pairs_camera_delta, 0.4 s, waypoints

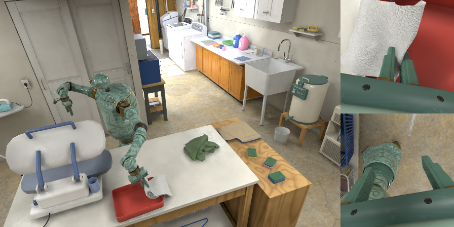R -897 -9 1947, 8 85 51, -68 -33 65, 80. L -149 452 1351, 47 81 36, -84 53 -10, 10. Base. Camera 1162, -8 -86 -51

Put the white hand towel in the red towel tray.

R: position x=+0 y=+0 z=+0 | L: position x=-23 y=+14 z=-1 rotation rx=-0.7 ry=-1.0 rz=+2.2 grip=-4 | base forward=+0 left=+0 turn_left=+0.0
